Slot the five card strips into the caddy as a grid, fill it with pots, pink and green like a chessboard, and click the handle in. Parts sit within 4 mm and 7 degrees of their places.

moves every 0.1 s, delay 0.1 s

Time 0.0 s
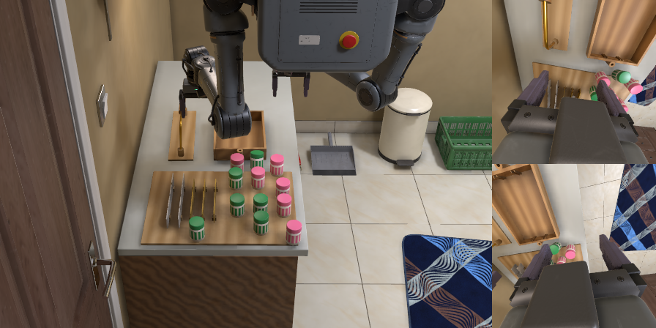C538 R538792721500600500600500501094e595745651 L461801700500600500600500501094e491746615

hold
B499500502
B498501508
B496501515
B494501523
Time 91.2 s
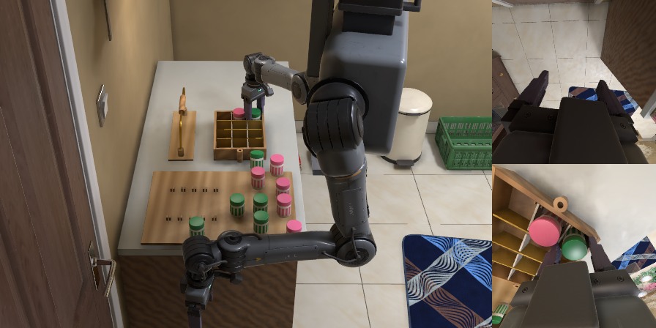C538 R508836755500600500569500573056e549758678 L474823509500600500520500598094e564768520

R500481498500500500503
R499473490
R498471478
R496478463
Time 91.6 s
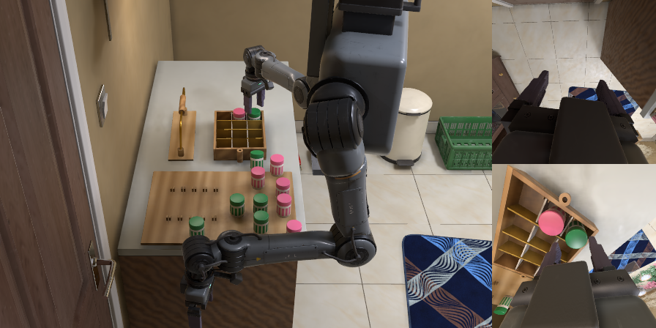C538 R508827752500600500569500573056e551760675 L474823509500600500520500598094e564768520

R495488452500500500503
R494496447
R494500446
R493501447
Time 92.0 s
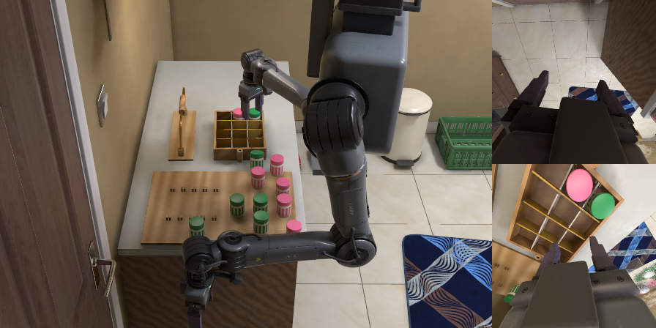C538 R506822732500600501569500573059e557767659 L474823509500600500520500598094e564768520

R494501447
R494501448
R494501448
R494500448
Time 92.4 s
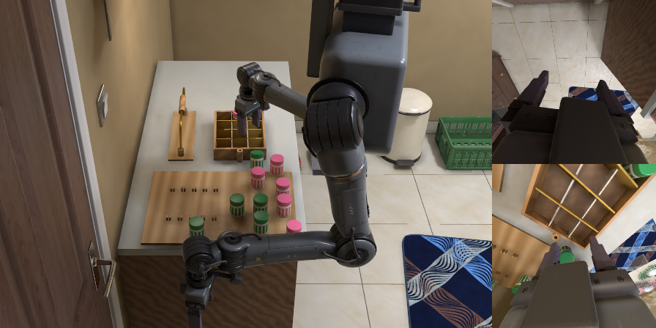C538 R503822708500600501569500573059e566770646 L474823509500600500520500598094e564768520

R494500447
R494501448
R494501448
R494500448
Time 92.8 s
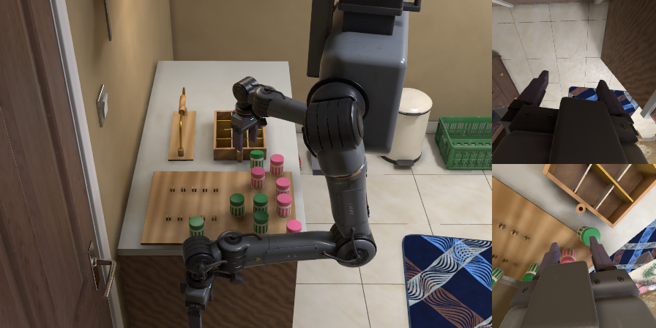C538 R500822685500600501569500573059e577770639 L474823509500600500520500598094e564768520

R494500448
R493500449
R493500448
R494500448
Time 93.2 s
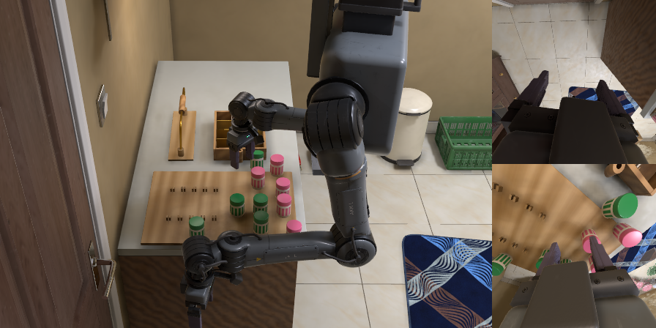C538 R497822661500600501569500573059e585769639 L474823509500600500520500598094e564768520

R494501448
R493504449
R493507453
R496510467
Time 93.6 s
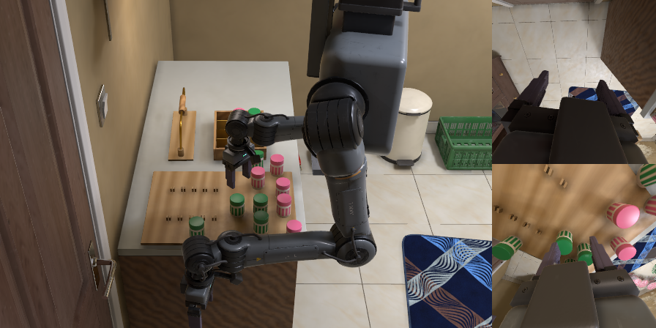C538 R495823638500600501569500573059e585768645 L474823509500600500520500598094e564768520

R498512482
R499508493
hold
R500500500
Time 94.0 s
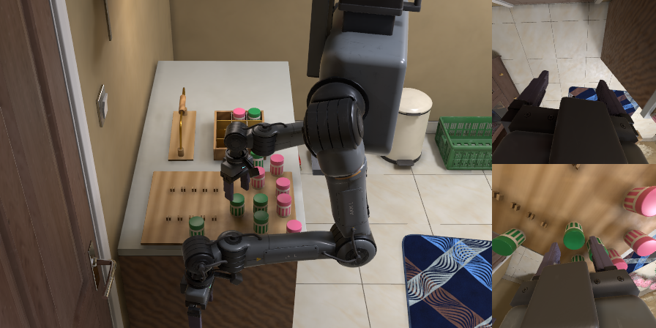C538 R494827631500600501569500572059e583769645 L474823509500600500520500598094e564768520

hold
hold
R500500500
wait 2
R500508500
R500517500
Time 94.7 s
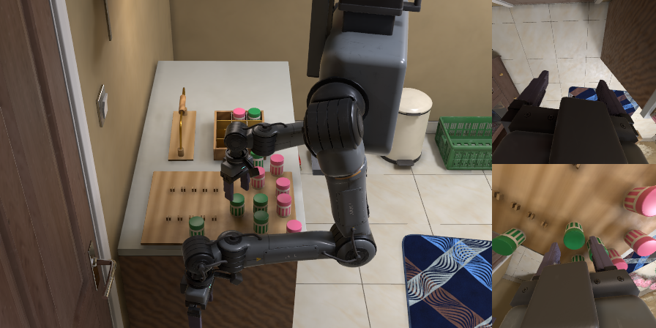C538 R494827631500600500569500573059e583769644 L474823509500600500520500598094e564768520

R500520500
R500518500
R500510500
R500503500
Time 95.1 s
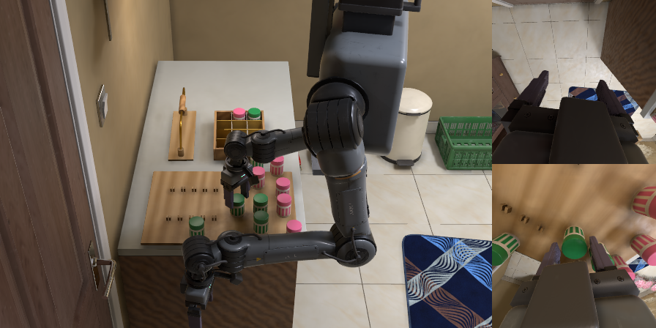C538 R494835631500600500569500573059e583769641 L474823509500600500520500598094e564768520

hold
R500500500500500500484
hold
hold
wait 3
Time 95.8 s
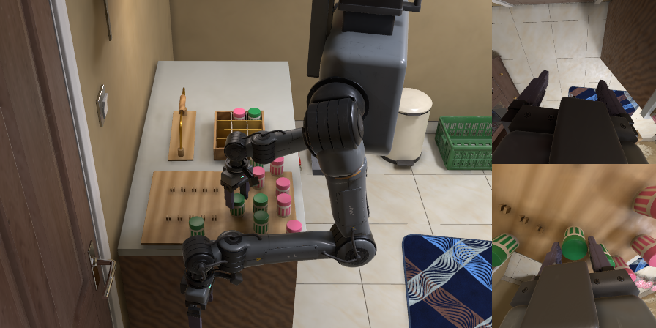C538 R494836631500600500569500573046e583769641 L474823509500600500520500598094e564768520

R500500500500500500496
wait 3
R500491500
R500481502
R500472510
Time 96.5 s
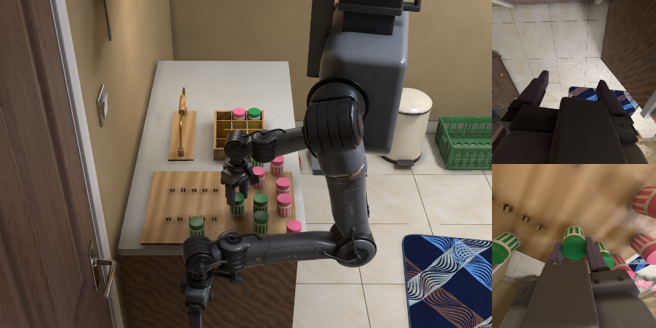C538 R494833631500600500569500573045e583769642 L474823509500600500520500598094e564768520

R500468520
R500474534
R500482545
R500490549
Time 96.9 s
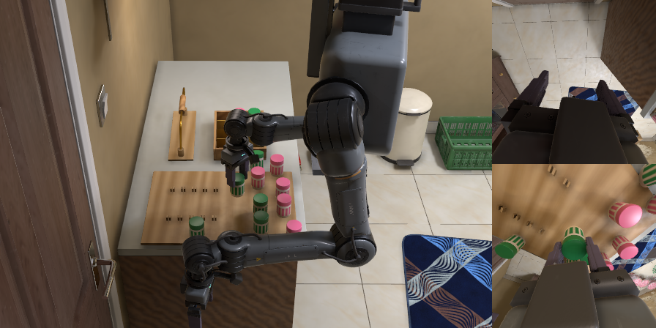C538 R494821643500600500569500573045e584769644 L474823509500600500520500598094e564768520

R500494551
R500496551
R500496551
R500496551
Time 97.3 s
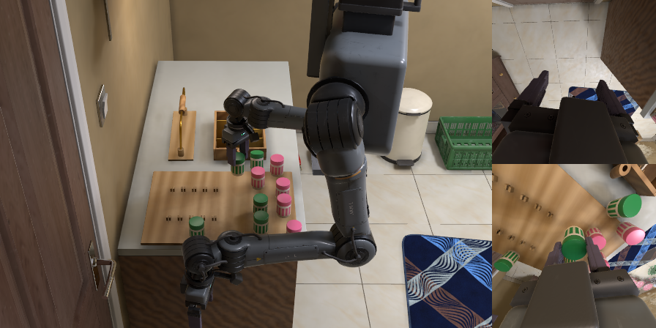C538 R494818665500600500569500573045e582769641 L474823509500600500520500598094e564768520

R500496552
R500495552
R500495551
R500496551
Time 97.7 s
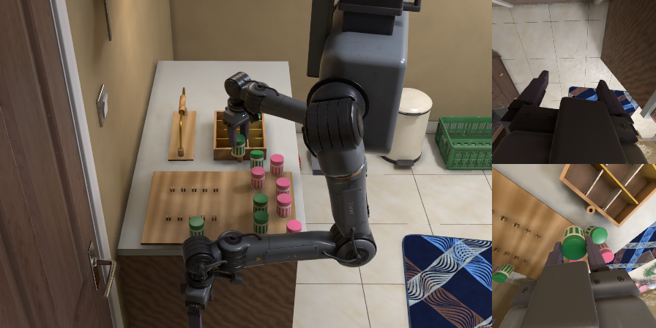C538 R494816688500600500569500573045e573770642 L474823509500600500520500598094e564768520

R501496551
R501495551
R500495551
R500495552
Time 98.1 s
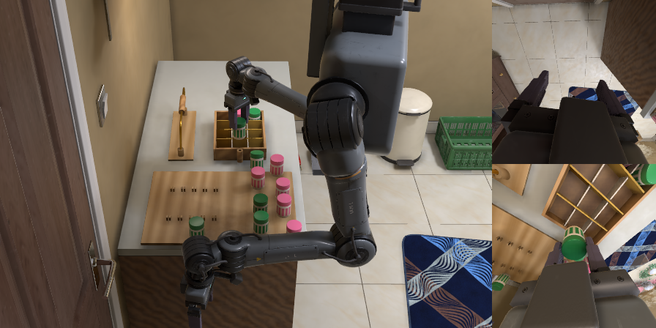C538 R495815711500600500569500573045e563769649 L474823509500600500520500598094e564768520

R500496551
R500499550
R500503547
R500507533
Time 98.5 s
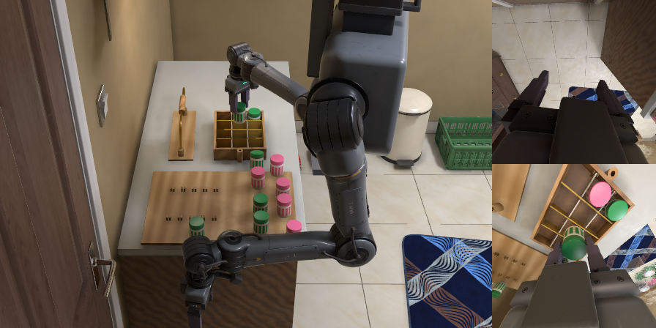C538 R494814733500600500569500573045e553765662 L474823509500600500520500598094e564768520

R501510518
R501508506
hold
hold
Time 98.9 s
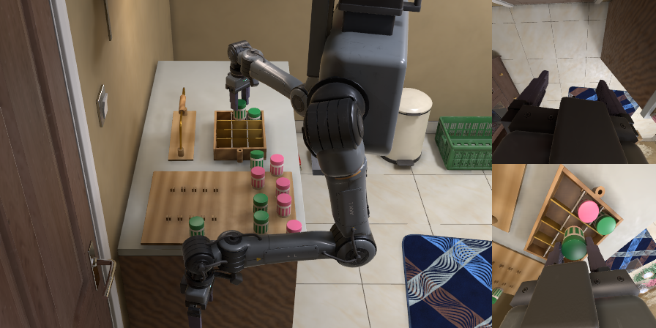C538 R495817741500600500569500573045e549762668 L474823509500600500520500598094e564768520

hold
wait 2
R499507500
R499516501
R500523501
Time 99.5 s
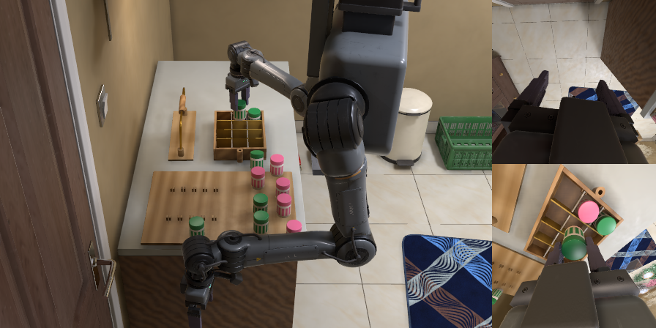C538 R495818740500600500569500573045e549762668 L474823509500600500520500598094e564768520

R500528500
R500529499500500500500
R500526500
R500519501500500500500
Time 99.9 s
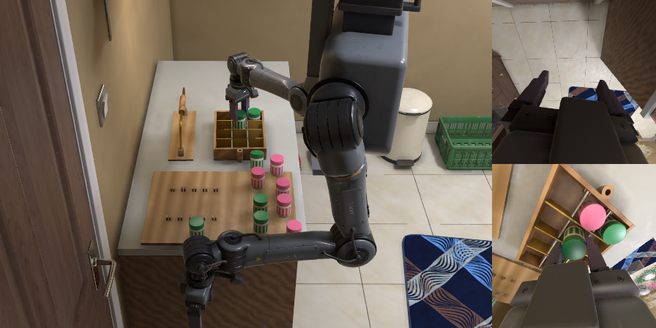C538 R495830740500600500569500573045e548762669 L474823509500600500520500598094e564768520

R500512500
R500505500
R500501500
hold
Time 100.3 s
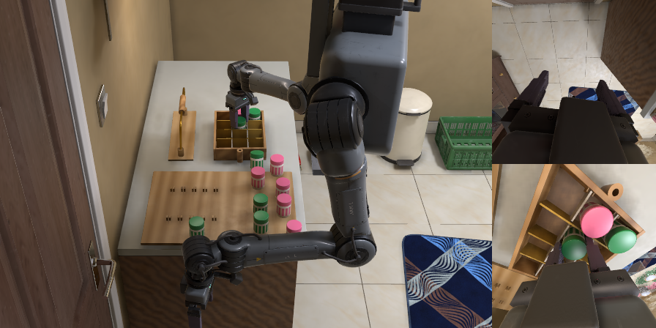C538 R495836740500600500569500573045e547761669 L474823509500600500520500598094e564768520

hold
R500500500500500500511
hold
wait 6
R500492500
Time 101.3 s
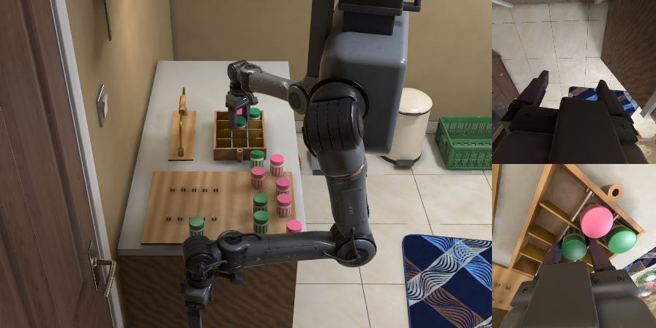C538 R495836740500600500569500573056e547761669 L474823509500600500520500598094e564768520

R500482499500500500503
R502473490
R504470479
R507477464
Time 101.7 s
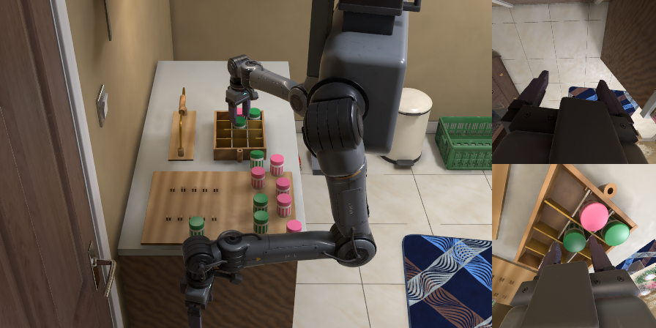C538 R495829739500600500569500573056e549763667 L474823509500600500520500598094e564768520

R510487454500500500503
R512495449
R512499448
R511501448
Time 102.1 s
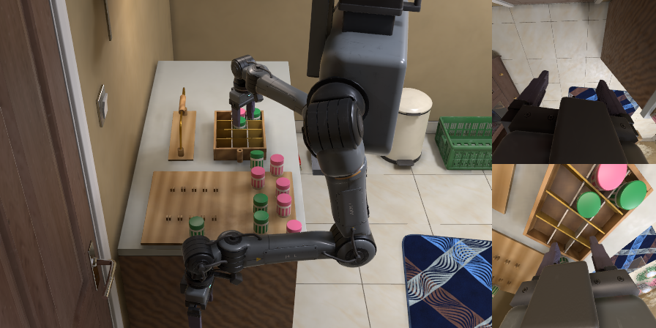C538 R499822720500600500569500573059e559768653 L474823509500600500520500598094e564768520

R511501449
R511500449
R511500449
R511501449
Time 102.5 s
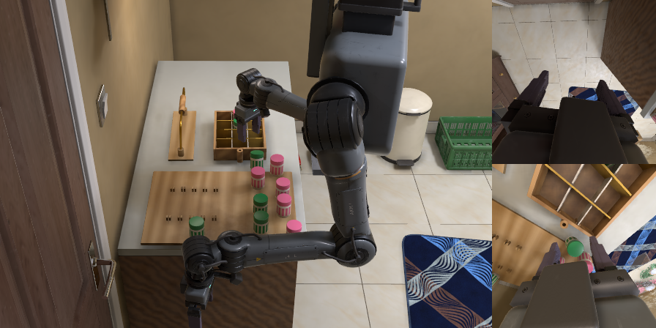C538 R504822698500600500569500573059e574770640 L474823509500600500520500598094e564768520

R511501449
R510503450
R510507454
R507511468
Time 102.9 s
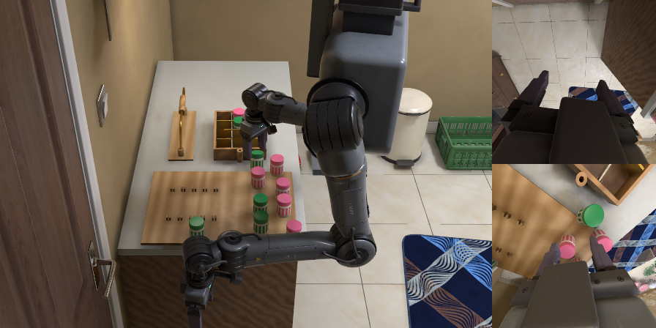C538 R509822675500600500569500573059e589768634 L474823509500600500520500598094e564768520

R504512482
R501508493
R500503498
hold
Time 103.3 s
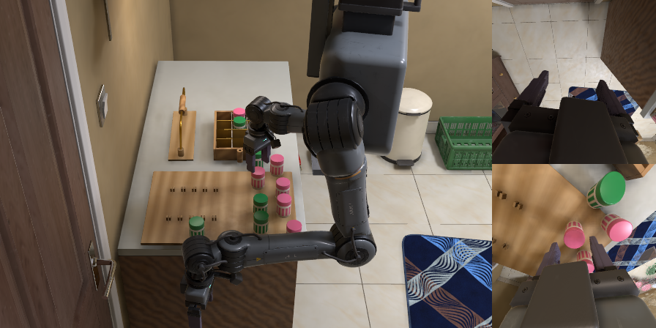C538 R511827665500600500569500573059e595766633 L474823509500600500520500598094e564768520

hold
hold
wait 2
R500508501
R500517501
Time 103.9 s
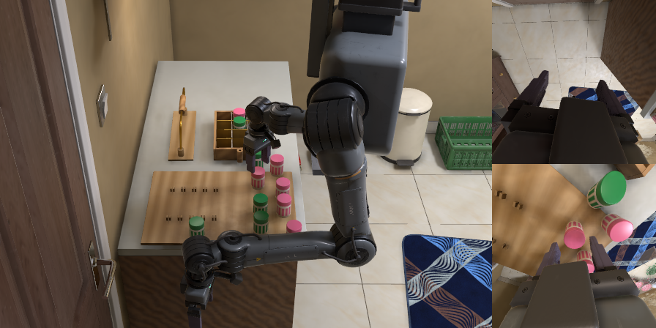C538 R511827665500600500569500573059e595766632 L474823509500600500520500598094e564768520

R500520500
R500518500
R500511500
hold
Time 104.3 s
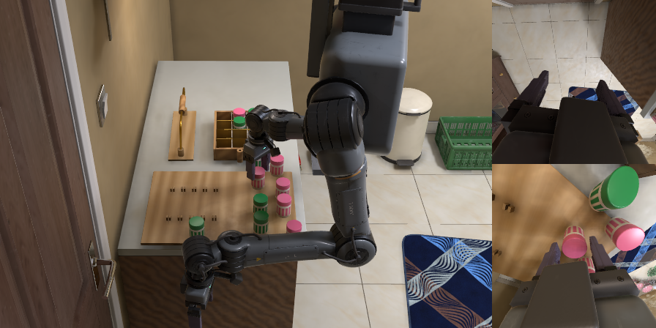C538 R511835665500600500569500573059e593766630 L474823509500600500520500598094e564768520

hold
R501500500500500500483
hold
hold
hold
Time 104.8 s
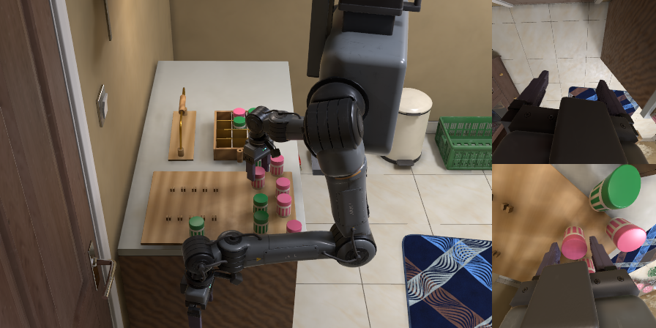C538 R511836665500600500569500573056e593766630 L474823509500600500520500598094e564768520

hold
hold
R500500500500500500496
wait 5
R500492500
R499482501
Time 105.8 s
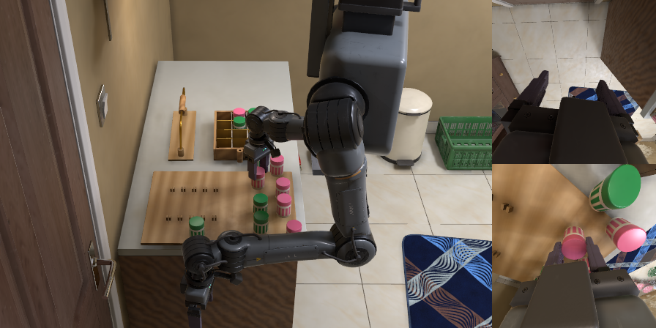C538 R511835665500600500569500573045e593766630 L474823509500600500520500598094e564768520

R497469506e499500500
R495460513e492502499
R490464524
R485473534
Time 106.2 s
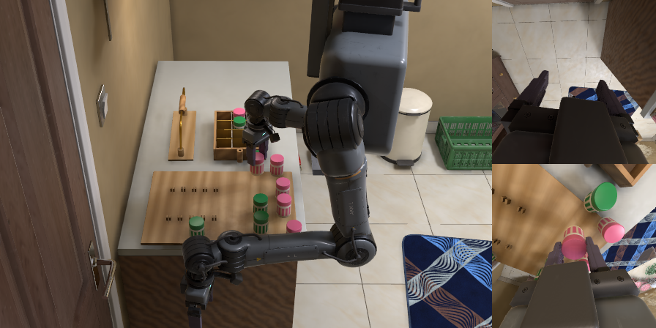C538 R509821669500600500569500573045e592766630 L474823509500600500520500598094e564768520

R482483542
R482491546
R482495546
R481497546
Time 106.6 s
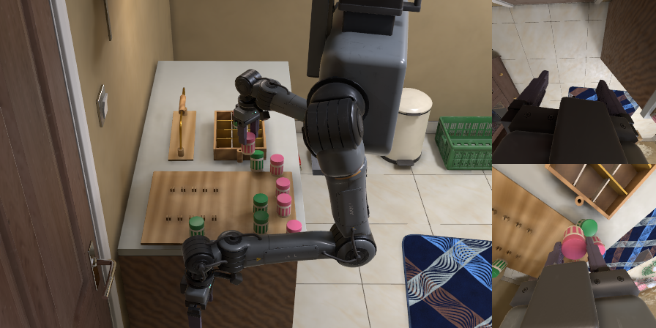C538 R502814688500600499569500573045e577770636 L474823509500600500520500598094e564768520

R481498546e462499523
R481498546
R481498546
R481498547
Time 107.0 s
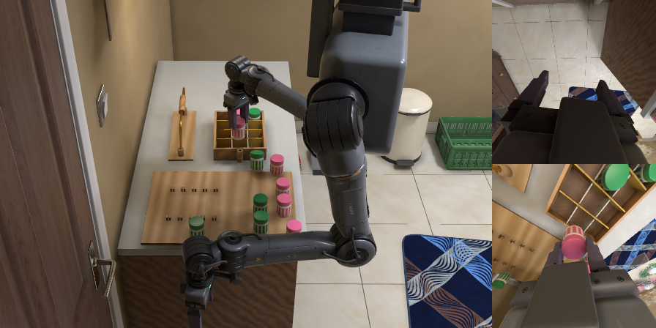C538 R493814708500600499569500573045e561769646 L474823509500600500520500598094e564768520

R481498546
R481499546
R482501545
R483504542
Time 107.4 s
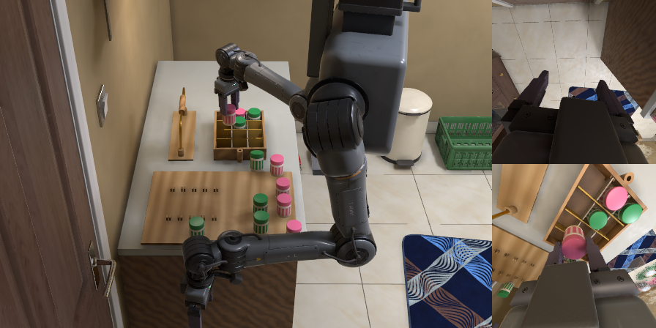C538 R485813729500600499569500573045e548764662 L474823509500600500520500598094e564768520

R488509529
R494511515
R498509505
hold
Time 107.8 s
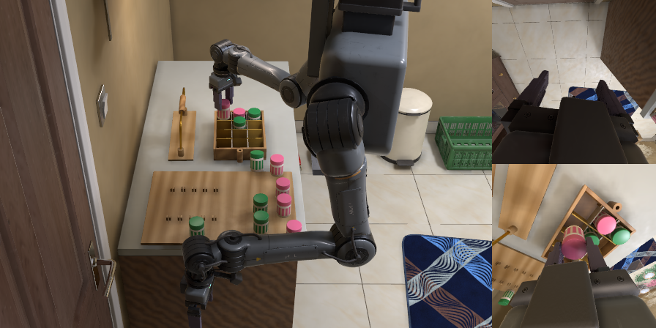C538 R480817740500600500569500573045e541758673 L474823509500600500520500598094e564768520

hold
hold
hold
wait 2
R500507500
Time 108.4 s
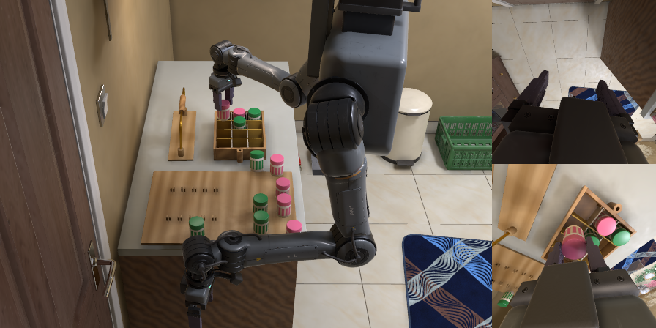C538 R480818740500600500569500573045e541757673 L474823509500600500520500598094e564768520

R501515500
R501523499
R500528499
R500529500
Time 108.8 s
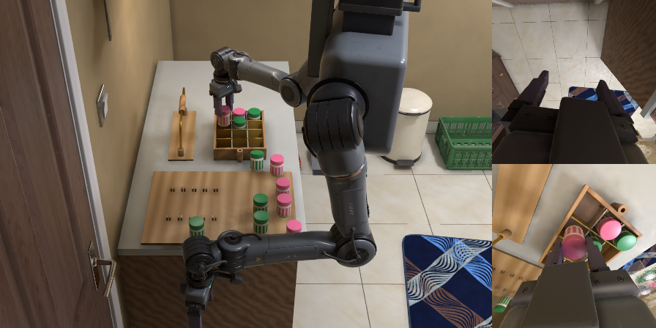C538 R480826740500600500569500573045e541757674 L474823509500600500520500598094e564768520

R500526500
R500519500
R500511500
R500505501
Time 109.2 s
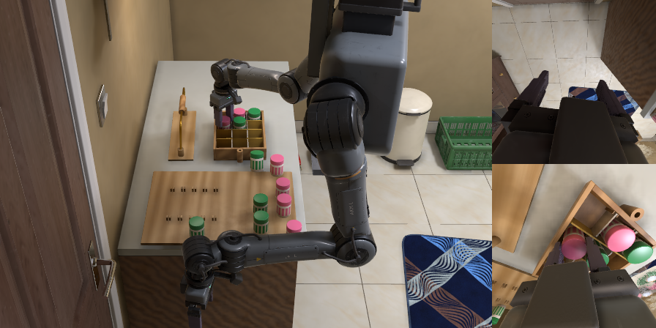C538 R480836740500600500569500573045e539755676 L474823509500600500520500598094e564768520

hold
R500501500
hold
R500501500500500500511
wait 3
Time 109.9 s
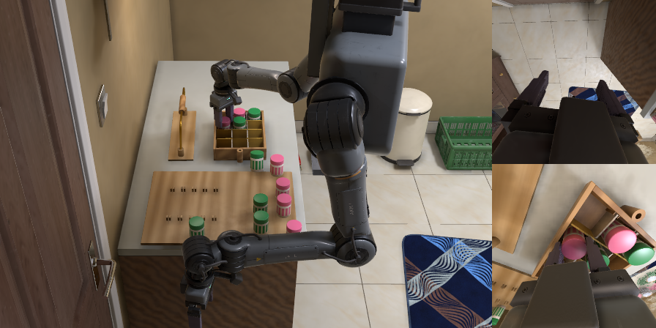C538 R480836740500600500569500573045e539755676 L474823509500600500520500598094e564768520

hold
R500500500
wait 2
R500491500
R500481498500500500503
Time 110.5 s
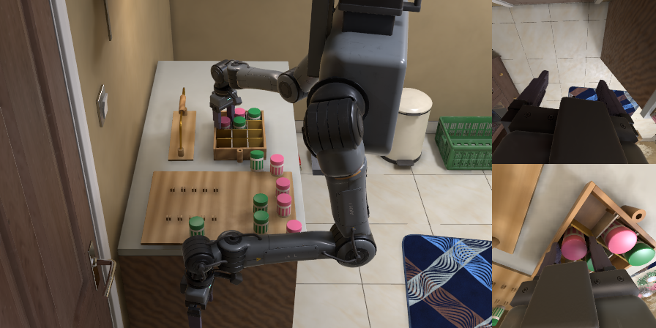C538 R480836740500600500569500573056e539755676 L474823509500600500520500598094e564768520

R503473490
R506470478
R511478464
R514488454500500499503
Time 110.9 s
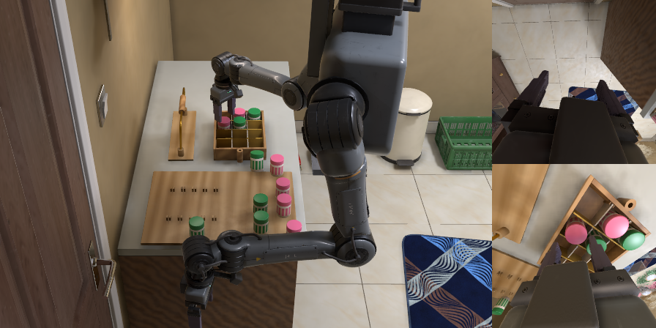C538 R482825736500600500569500573056e543760670 L474823509500600500520500598094e564768520

R515495449
R515499448
R515501448499500500500
R515501449
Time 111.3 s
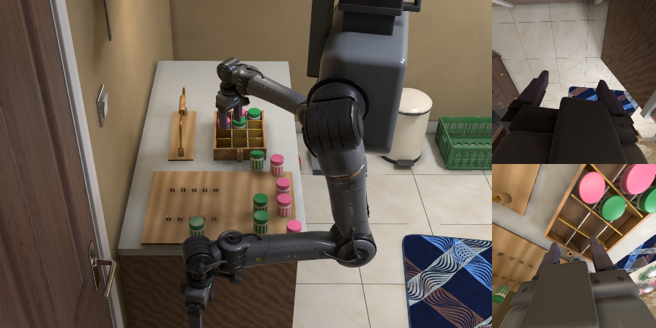C538 R488822714500600501569499573059e555768654 L474823509500600500520500598094e564768520

R515500449
R515500449
R515501449
R515501450
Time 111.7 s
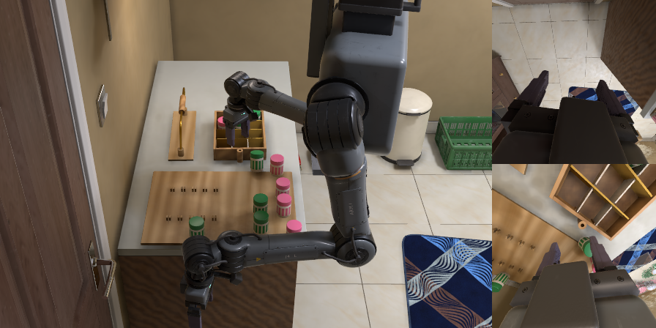C538 R495822692500600500569500573059e569770640 L474823509500600500520500598094e564768520

R515500450
R515500450
R515500450
R515500450
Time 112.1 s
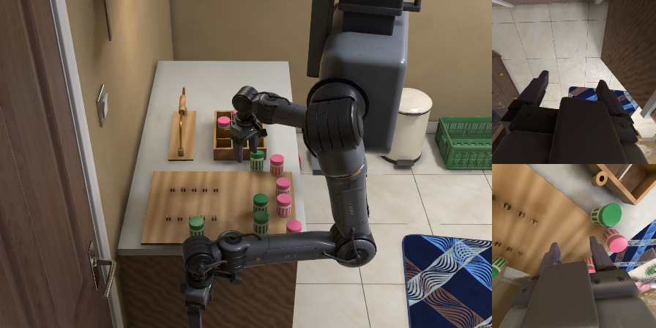C538 R501822669500600500569500573059e585769634 L474823509500600500520500598094e564768520

R515500450
R515501450
R514503451
R513507454
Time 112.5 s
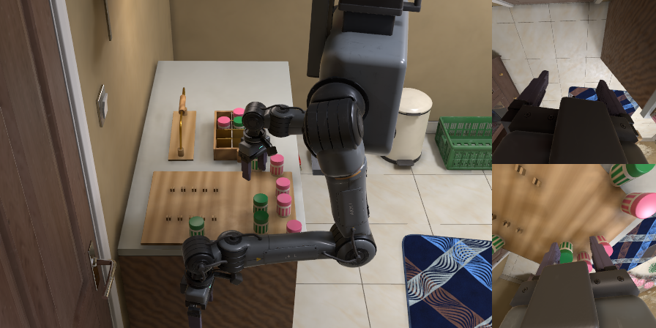C538 R508822647500600500569500573059e598765638 L474823509500600500520500598094e564768520

R509511467
R505512482
R501508493
hold
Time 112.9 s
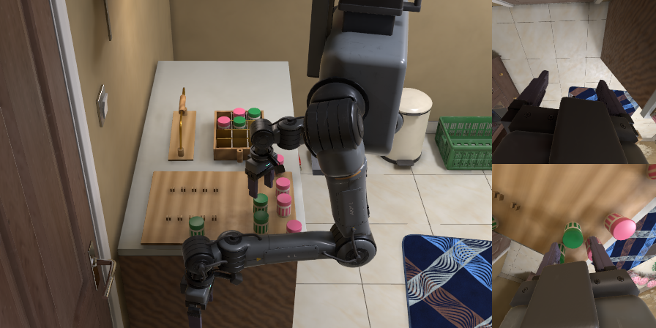C538 R513826632500600500569500573059e602764646 L474823509500600500520500598094e564768520

hold
hold
hold
hold
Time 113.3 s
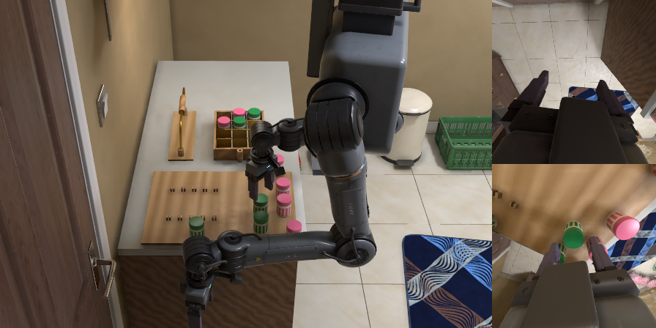C538 R513827631500600500569500573059e602764645 L474823509500600500520500598094e564768520

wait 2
R500509500
R499517500
R500520500
R500518500
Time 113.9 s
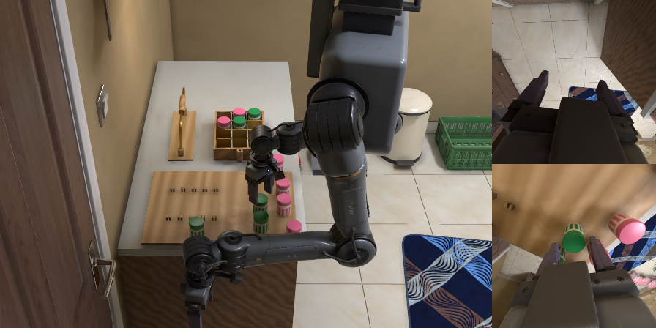C538 R513831631500600500569500573059e601764644 L474823509500600500520500598094e564768520

R500511500
hold
hold
R500500500500500500483
hold
